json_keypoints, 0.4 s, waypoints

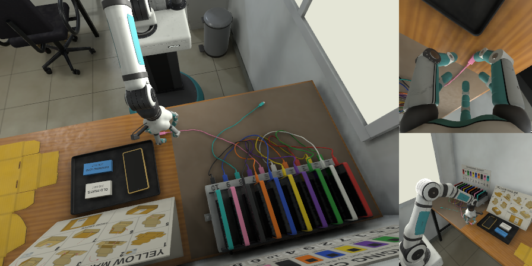R 573 42 855, 1 12 -99, -94 35 4, 62, tips 0 -39 147, 38 -12 147, 23 31 147, -22 32 147, -37 -12 147. Base. Camera 920 128 1599, -39 5 -92, 18 98 -2
{"arm": {"points": [572.1, 27.3, 974.0, 611.1, 27.5, 853.4, 534.7, 56.2, 856.3], "thumb": [0.0, -39.0, 146.9], "index": [37.6, -12.3, 147.3], "middle": [22.8, 31.2, 146.5], "ring": [-22.4, 31.7, 146.9], "little": [-37.1, -12.1, 146.6]}, "base": [0.0, 0.0, 0.000]}

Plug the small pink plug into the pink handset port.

{"arm": {"points": [571.6, 28.7, 972.3, 610.5, 29.1, 851.6, 534.1, 57.8, 854.7], "thumb": [0.0, -39.1, 146.9], "index": [36.8, -12.4, 146.7], "middle": [22.8, 31.3, 146.5], "ring": [-22.5, 31.8, 146.9], "little": [-37.5, -12.0, 146.3]}, "base": [-0.1, 0.2, 0.000]}
